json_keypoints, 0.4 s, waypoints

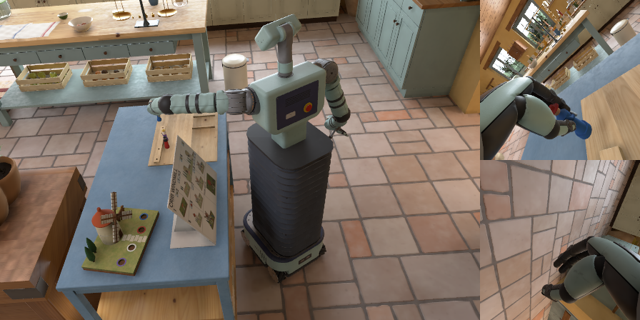R 143 -597 595, -50 -61 -61, 86 -35 -36, 30, tips 13 18 105, 17 61 105, 4 60 106. L 624 429 929, 29 -6 -96, -94 18 -29, 13, tips 12 -24 105, 18 -49 106, 3 -51 105. Base. Camera -1104 867 2134, 64 -35 -68, -53 -85 -6
{"right": {"points": [203.1, -523.1, 668.4, 121.2, -588.2, 604.5, 164.3, -605.6, 586.3], "thumb": [12.8, 17.9, 104.6], "index": [17.4, 60.8, 105.1], "middle": [3.7, 60.1, 105.6]}, "left": {"points": [589.6, 435.5, 1043.7, 608.7, 431.9, 924.1, 639.8, 425.8, 933.9], "thumb": [12.4, -24.2, 104.9], "index": [17.8, -49.0, 106.4], "middle": [3.5, -51.0, 105.2]}, "base": [0.0, 0.0, 0.000]}

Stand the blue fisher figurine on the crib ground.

{"right": {"points": [202.9, -523.2, 668.3, 120.9, -588.2, 604.4, 164.1, -605.6, 586.2], "thumb": [12.8, 18.0, 104.6], "index": [17.3, 60.0, 105.1]}, "left": {"points": [562.4, 444.7, 1155.8, 581.9, 434.3, 1037.4, 599.2, 425.1, 1042.8], "thumb": [13.8, -37.3, 101.1], "index": [17.0, -39.2, 103.1], "middle": [3.7, -48.8, 104.1]}}
